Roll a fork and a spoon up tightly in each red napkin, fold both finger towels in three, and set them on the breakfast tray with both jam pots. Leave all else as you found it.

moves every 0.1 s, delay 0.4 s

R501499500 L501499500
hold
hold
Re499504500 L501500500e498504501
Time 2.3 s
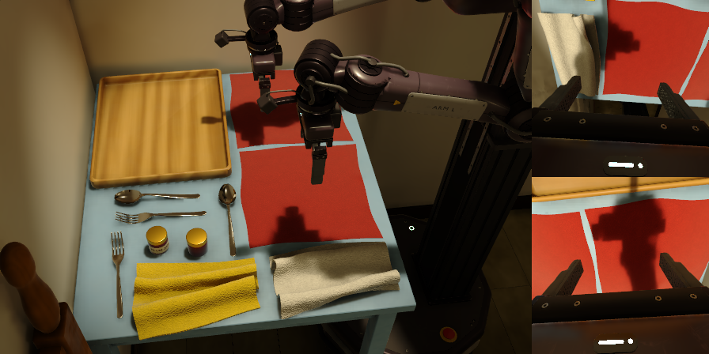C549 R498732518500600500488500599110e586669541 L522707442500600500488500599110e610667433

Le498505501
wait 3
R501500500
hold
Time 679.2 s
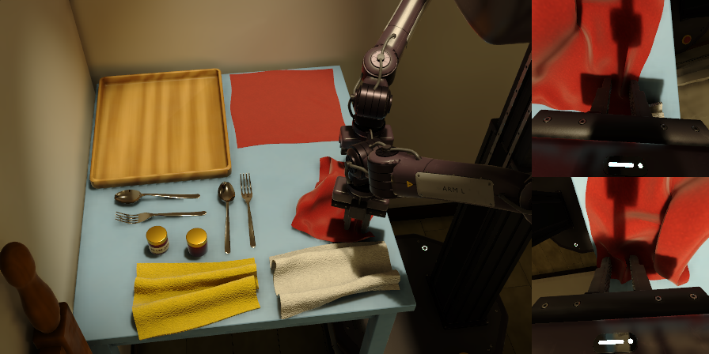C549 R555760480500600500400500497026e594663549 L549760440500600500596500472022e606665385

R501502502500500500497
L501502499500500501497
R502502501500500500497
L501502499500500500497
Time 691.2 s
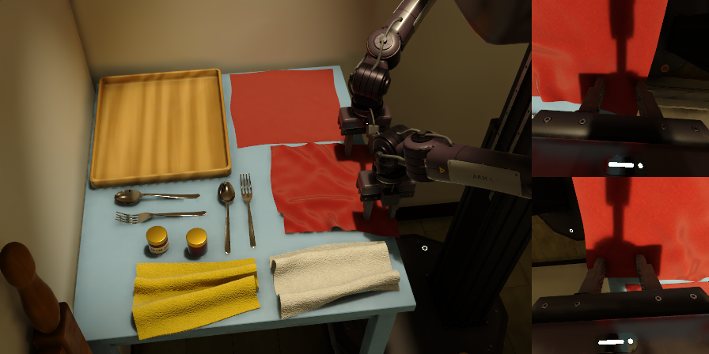C549 R556760496500600500401500489044e606659555 L562760448500600500599500512044e616665388

R501474499 L501476500
R498470498500500500496 L499472500500500500496
R491469496 L494470499
R482471492 L487471498
R474474489 L480473498500500500497
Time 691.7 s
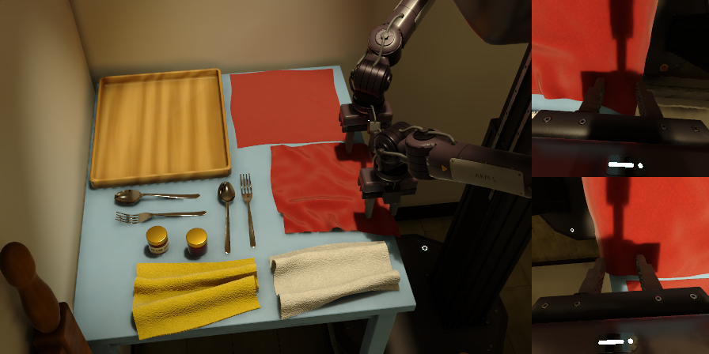C549 R557756496500600500401500489044e607658556 L563757448500600500599500512044e618664386

R468477487501500500497 L476476498
R470483488 L477481497500500500497
R476489490500500500497 L482487497
R488494494 L490493499499500500496
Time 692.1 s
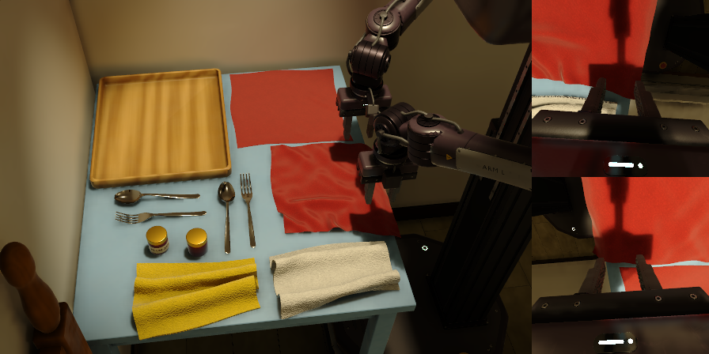C549 R553743494500600499401500489040e612658553 L560744447500600500599500512040e621663386

R498498498500500500496
R501499501
hold
R499501500500500500511 L499501499500500500511
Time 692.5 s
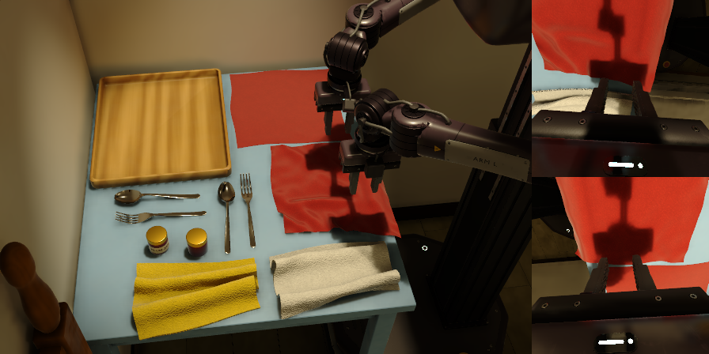C549 R540736489500600500401500488034e610663540 L550736446500600500599500512034e621665393

R493507503 L491506498
R485514506500500501528 L481513496500500500527
R477521509 L472520495
R473525511500500500526 L467524494500500501518
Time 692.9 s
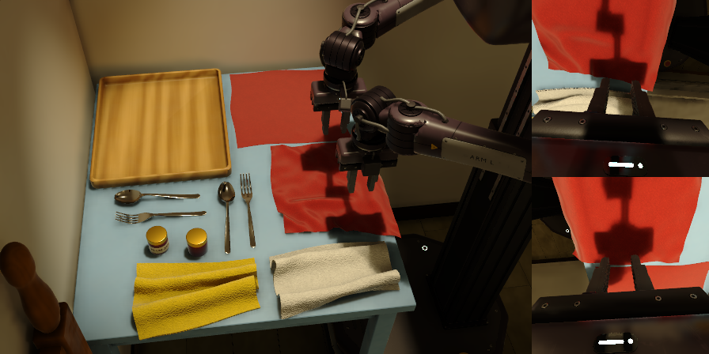C549 R539735489500600500401500488030e610664539 L549735446500600500599500512030e620665394

R475525510 L469524494
R480524508 L475524495
R488522505 L485522496
R495520502 L493520498
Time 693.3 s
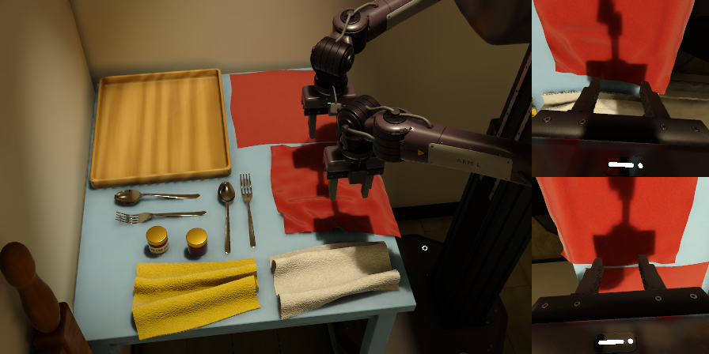C549 R534740490500600500401500488050e604666538 L543739445500600500599500512056e615667397

R498518501 L497519499
R499515500 L498517499501500500503
R499511499 L500512499
R500508500 L500508500
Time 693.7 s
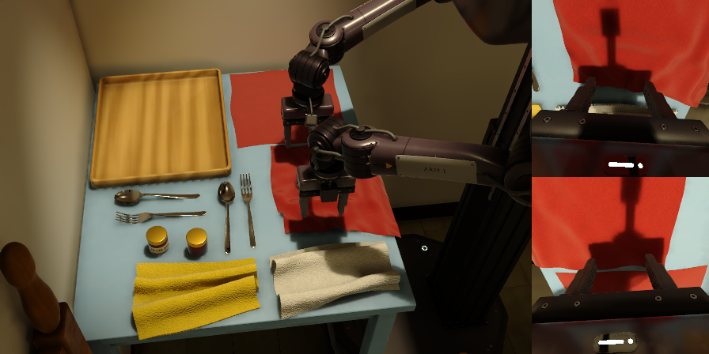C549 R523752495500600500401500488069e595667537 L530752443500600499599500512068e604669400

L501504500
R502501500
L502501499500500500497
hold
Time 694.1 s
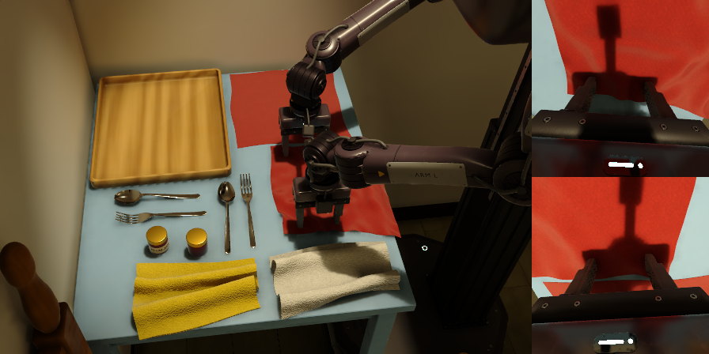C549 R522759495500600500401500488069e591667538 L529759442500600500599500512068e601669401

hold
L501501500500500500496
hold
L501501500500500500503
hold
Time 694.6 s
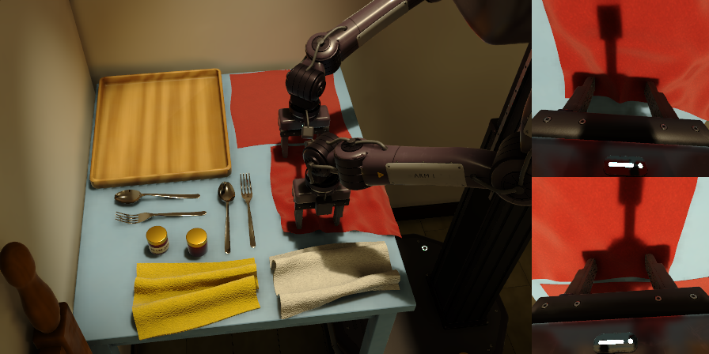C549 R522760495500600500401500488069e590667538 L528760442500600500599500512071e600669401

hold
L501501498
R501501500 L501501496
L501501493
R500501499 L501501491
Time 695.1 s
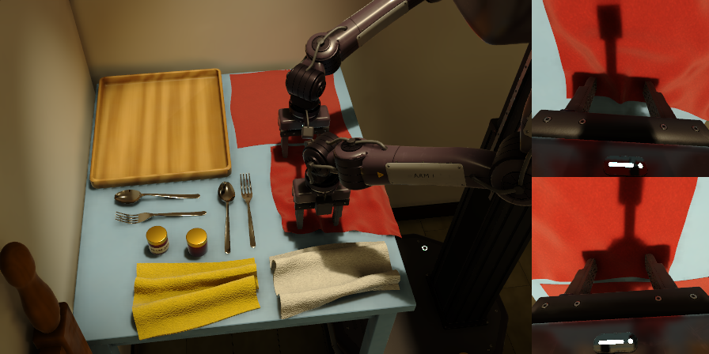C549 R522760495500600500401500488069e590667538 L528760442500600500599500512067e600669401

L501501490
L501501490
R500501500 L501501492
L501501494
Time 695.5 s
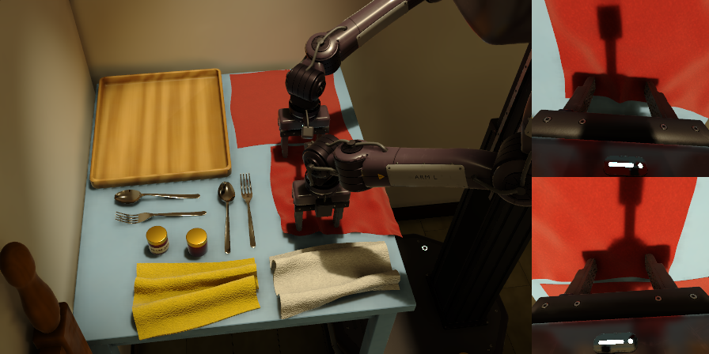C549 R522760495500600500401500488069e590667538 L528760441500600500599500512070e600669401

hold
L501501497
hold
hold
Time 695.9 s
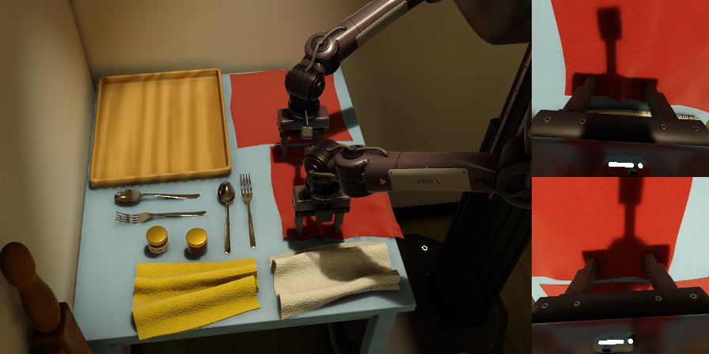C549 R522760495500600500401500488069e590667537 L528760438500600501599500511070e601669400

R501500500 L501499498
R501496500 L500492498
R501489500e507500497 L499483499500500500497
R501481500 L496475501
R502477501500500500497 L492471502
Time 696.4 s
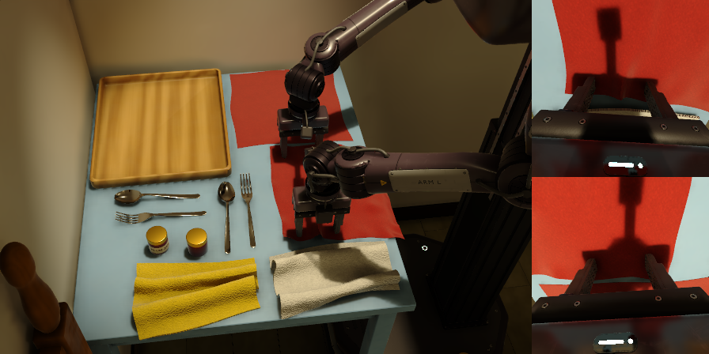C549 R521760495500600500401500488069e590668537 L528760437500600501599500511070e601669399

R501474503 L482471505
R499472505 L472474508
R499472507 L465478511499500500497
R498473508500500500497 L463484512
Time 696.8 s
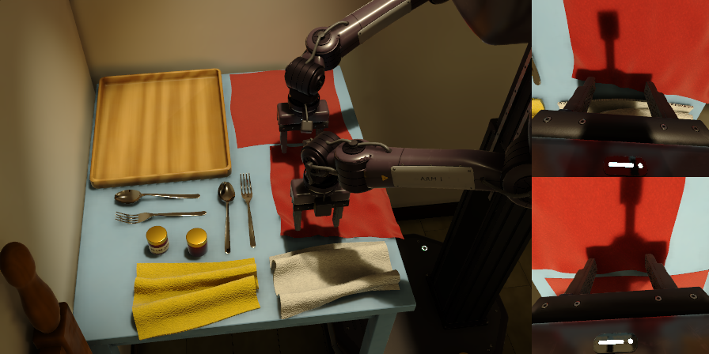C549 R521754495500600500401500488069e593667537 L527752437500600501599500512070e603669400

R498476506 L465491514500500500497
R497479504500500500497 L468497514
R493485502 L469501515500500501497
R487489499501500500497 L470503516
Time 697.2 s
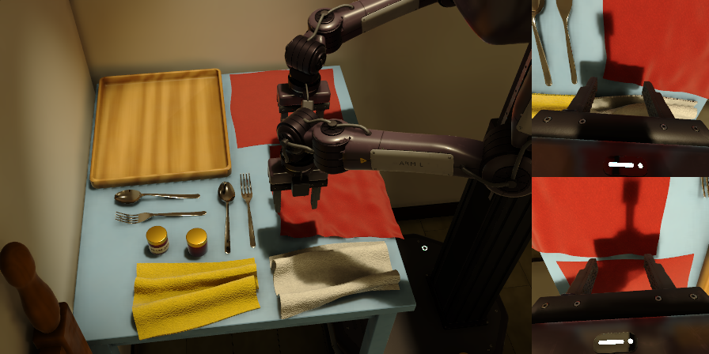C549 R521742497500600500401500488063e598668534 L514741441500600500599500512064e596669406

R484493498 L476505515500500500497
R484496498500500500497 L482505511
R491498498 L491502505500500501497
R499499499500500500497
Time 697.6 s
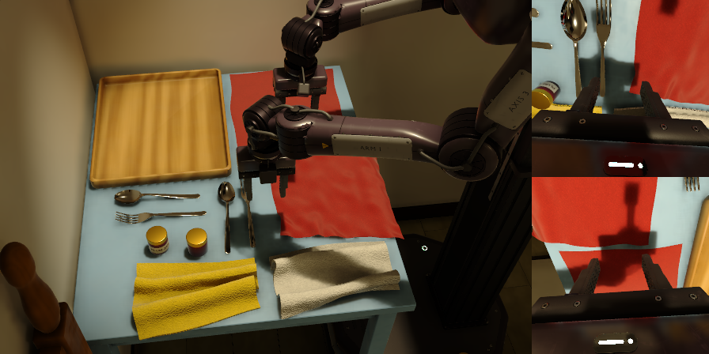C549 R518734499500600499401500489057e601668527 L499741447500600500599500512058e581666411

L503499499500500500497
R502499499500500500497
L501499500501500500497
R500499500500500500497
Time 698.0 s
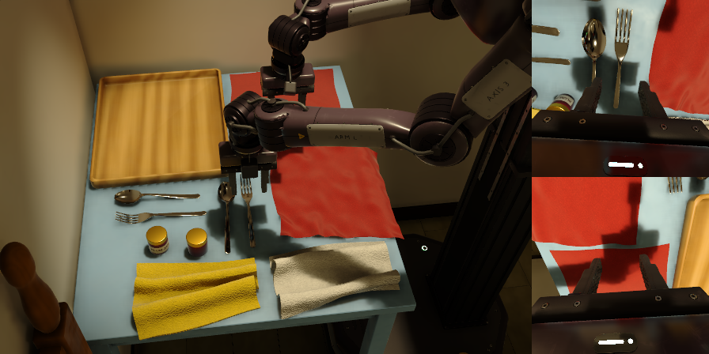C549 R512733498500600500401500488051e595669524 L492743452500600500599500512052e570662415

L501500499500500500497
R501499499500500501497 L501500499
L501499499500500501497
R501500500500500500497
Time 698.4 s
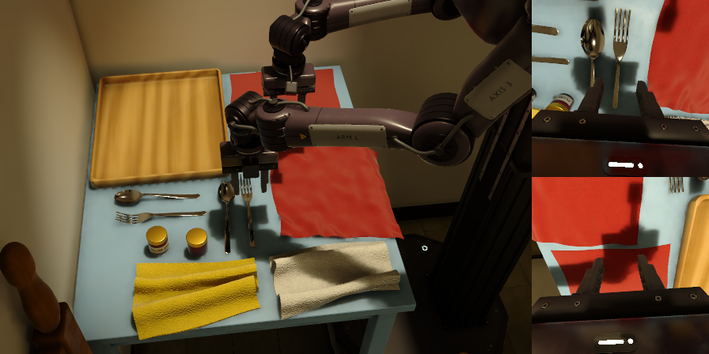C549 R513733498500600500401500488045e595669524 L492742452500600500599500512046e571662415

R501500500 L502500499500500500497
R501499500500500500497 L501500500
L501499500500500500497
R501499499500500500497
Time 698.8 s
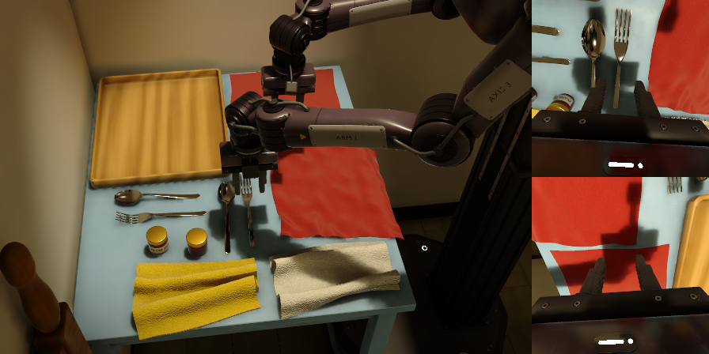C549 R512733498500600500401500488039e595669524 L492743452500600500599500511040e571663415

L501499499500500500497
R501500499501500500497 L501500499
R501500500 L501504500500500500497
R501499500500500500497 L501510500
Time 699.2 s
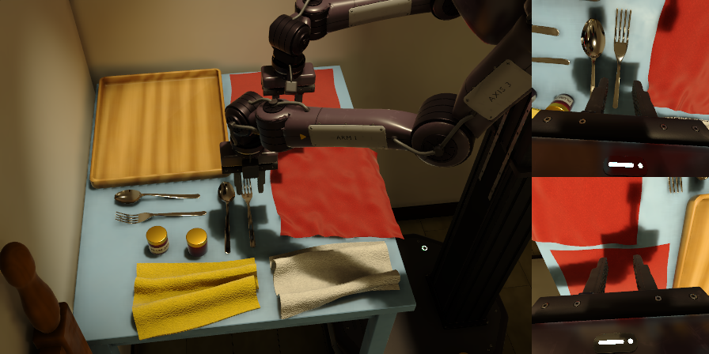C549 R512733498500600500401500488036e595669524 L492743452500600500599500511034e571663415

L500517500500500500496
R501499500500500500497 L500522499
L500523499
L500523500
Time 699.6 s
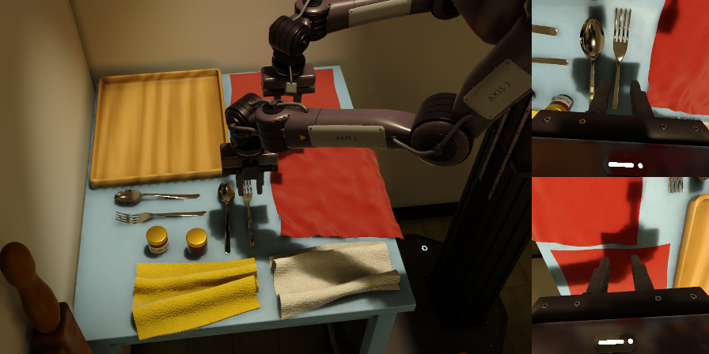C549 R512733498500600500401500488030e595669524 L492744451500600500599500512028e570662415

L500519500
L501513499
L501506500
hold
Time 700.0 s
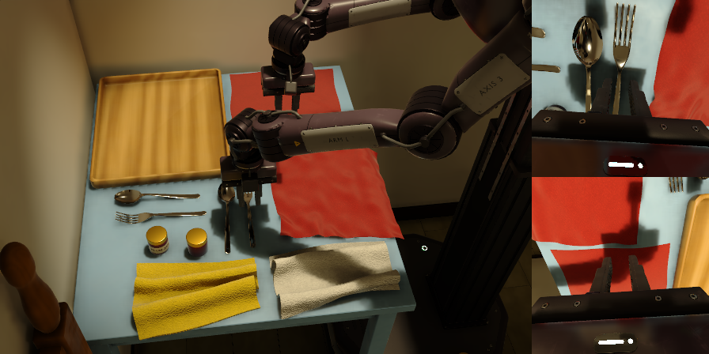C549 R512733498500600500401500488024e595669524 L492754451501600500599499512024e566660417

L501499499
hold
hold
hold
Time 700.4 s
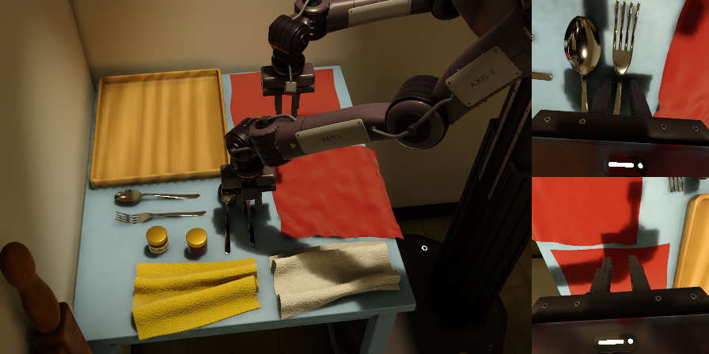C549 R512733498500600500401500488024e595669524 L492760452500600500599500512024e561657419

hold
L502498498
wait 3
L501499500500500500497
hold
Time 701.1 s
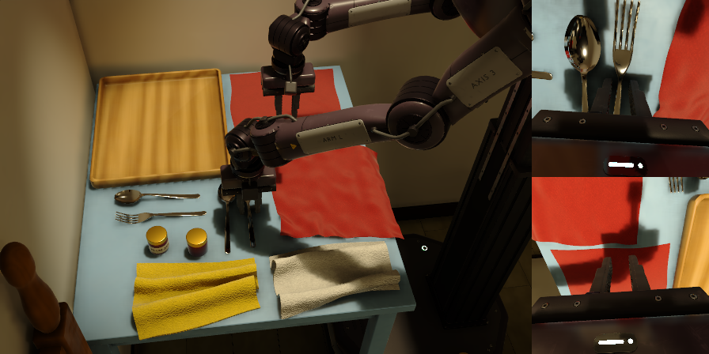C549 R512733498500600500401500488024e595669524 L492759451500600500599500512024e562657419

hold
L501499499500500501497
hold
L502499499500500500497
hold
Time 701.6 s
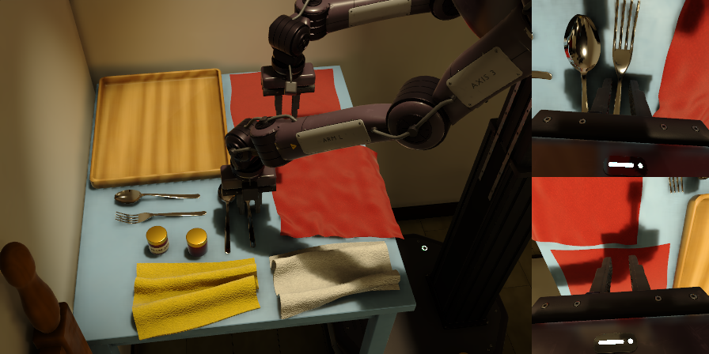C549 R512733498500600500401500488024e595669524 L492759451500600500599500512024e562657419

L501499499500500500497
L501499499
L501499500500500500497
hold
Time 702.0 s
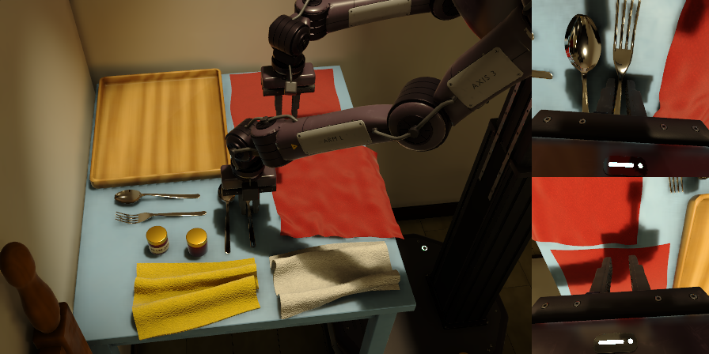C549 R512733498500600500401500488024e595669524 L492759451500600500599500512015e562657419

L501498499500500500497
hold
hold
hold
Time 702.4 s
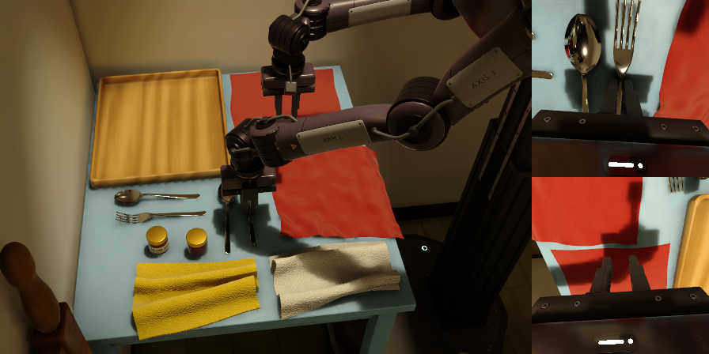C549 R512733498500600500401500488024e595669524 L492760451500600500599500512008e562657419

hold
R501499501 L502489500
R501499503 L504479501
R501498504 L509478503
R501498505 L515481505
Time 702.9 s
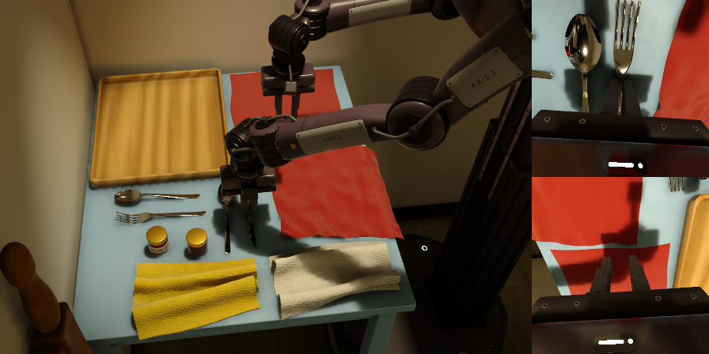C549 R512733498500600500401500488024e595669524 L492759451500600500599500512006e562657419

R500498506 L525485510
R500498507 L535490513
R500498507 L542494516
R501498507 L545496516
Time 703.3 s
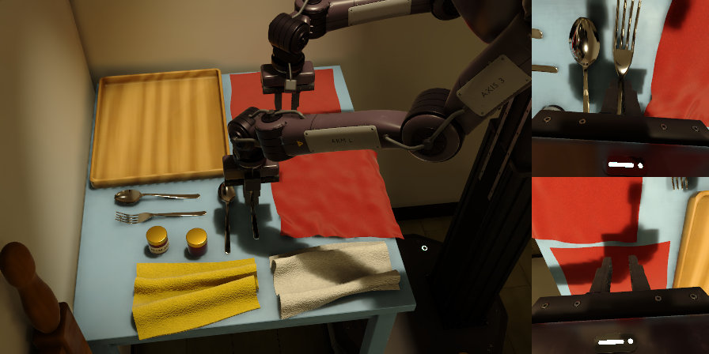C549 R512732500500600500401500488024e596669524 L494752452500600500599500511006e567661416

R501498507 L545499516
R500498507 L545503514
R499498506 L544506514
R499498506 L541508513
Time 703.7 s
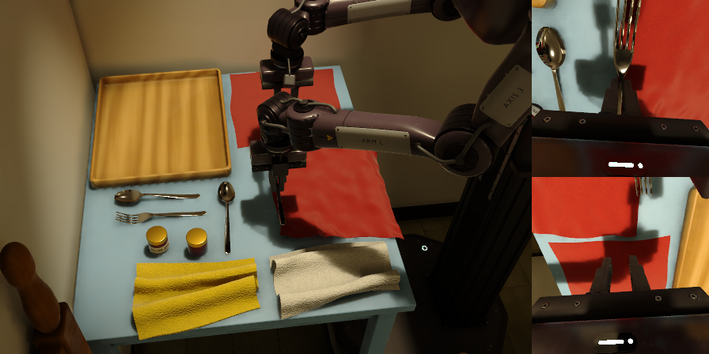C549 R512732503500600500401500488024e596669523 L509748458500600500599500512006e581666413

R500498507 L531510509
R500498507 L519511505501500500500
R500498506 L509513502
R500498505 L504514501
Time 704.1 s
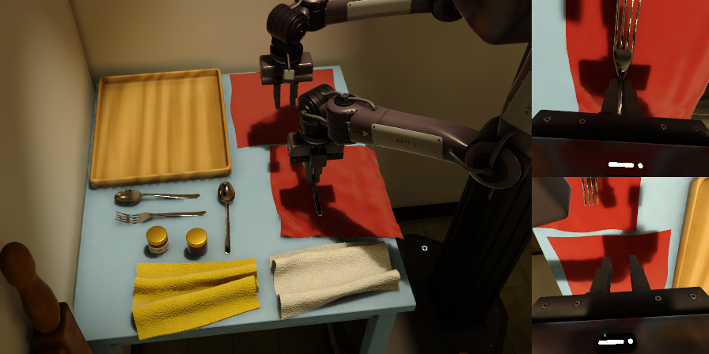C549 R512731506500600500401500488024e596669522 L528749465500600499599500511006e593669409

R500498505 L502512501
R501498504 L502510500
hold
R501499500 L501501499
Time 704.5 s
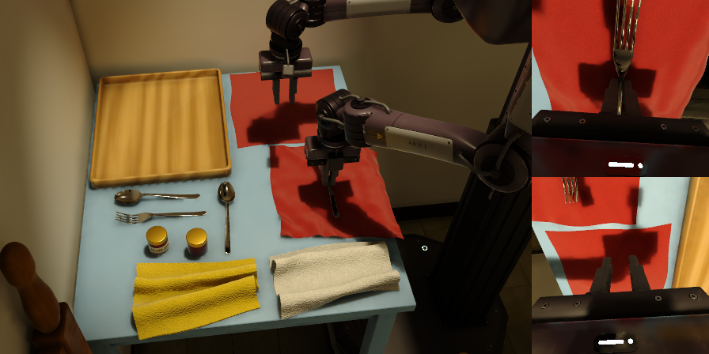C549 R511731509500600500401500488024e596669521 L536755467500600500599500512006e596669407

hold
hold
hold
hold
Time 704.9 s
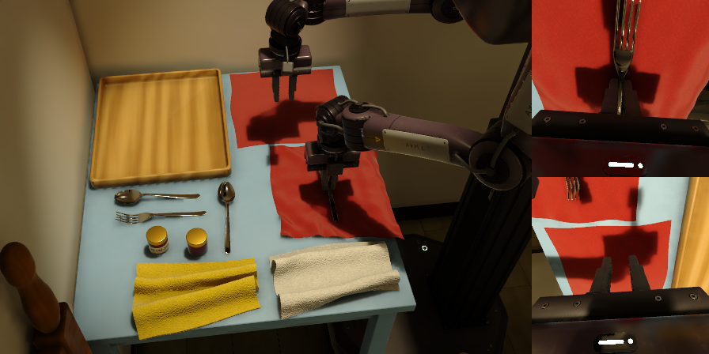C549 R511730511500600500401500488024e596669521 L536759467500600500599500512006e595669408

hold
R502499499 L501500500
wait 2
L500499500
hold
L501499500500500500518
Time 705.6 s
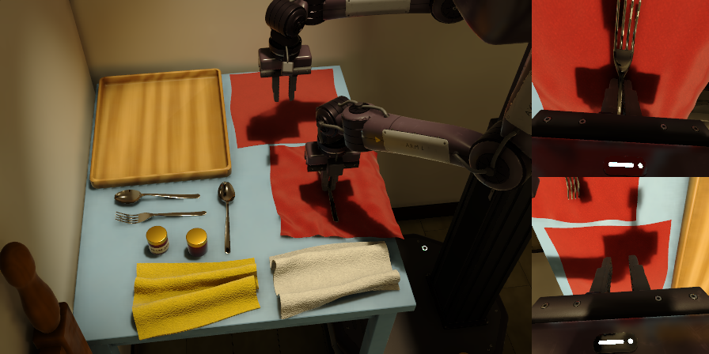C549 R511730511500600500401500488024e596669521 L536759467500600500599500512006e595669408

hold
hold
hold
hold
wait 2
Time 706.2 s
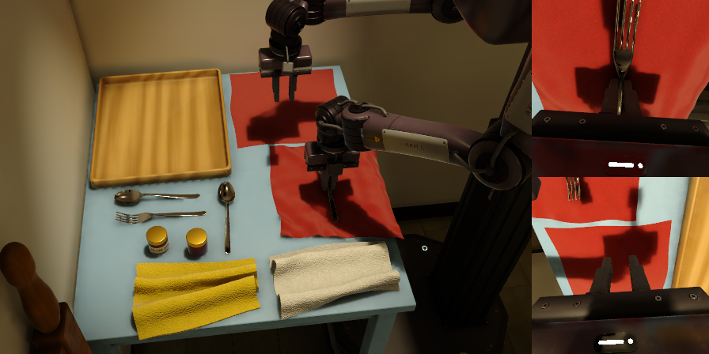C549 R511730510500600500401500488024e596669521 L536759468500600500599500512013e595669409

hold
L500489499
L499478498
R501499499 L495475496
L489478493
L476482490501500501500
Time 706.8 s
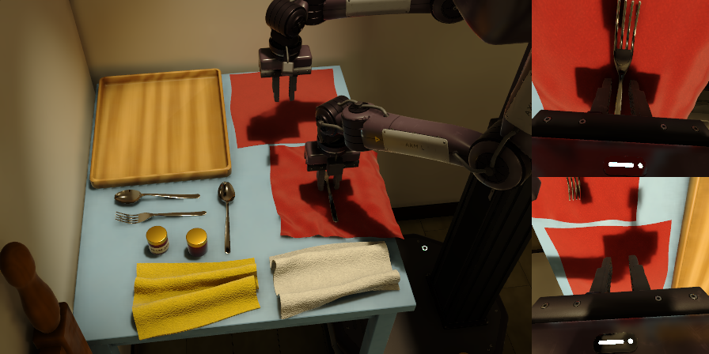C549 R511730510500600500401500488024e596669521 L536758468500600500599500512024e595669409

L465486488502501502500
L456489485502501502500
L452493483502501502500
L453495484502501502500
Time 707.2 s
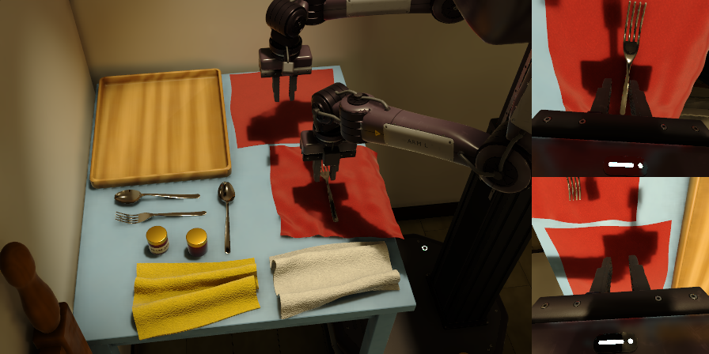C549 R511730510500600500401500488024e596669521 L533749466500600500599500512024e597669407

L456497485502501502500
L459500486503501503500
L460502487503501503500
L461504487502501502500
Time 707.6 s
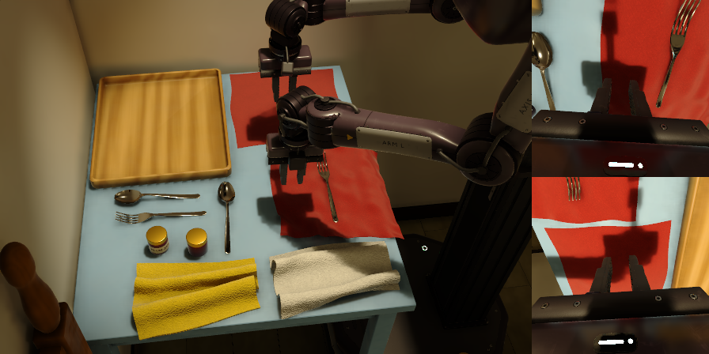C549 R511730510500600500401500488024e596669521 L512744459497600504599503510024e589668410

L462505488502501502500
L470505490501501502500
L478504493501501502500
L489502496
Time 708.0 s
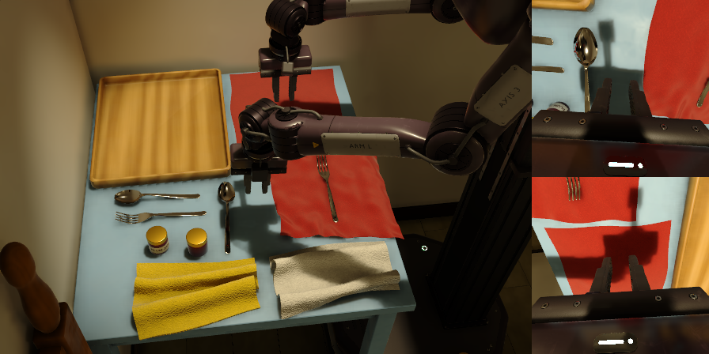C549 R511730510500600500401500488024e596669521 L493745453494600508599505509024e576665413

hold
hold
hold
hold
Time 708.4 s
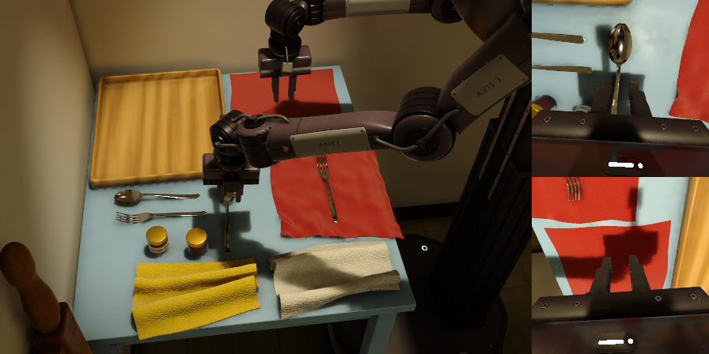C549 R511730510500600500401500488024e596669521 L480748450492599510600507507024e563658414

hold
L501503499
L501507499
L500511500
L500514500
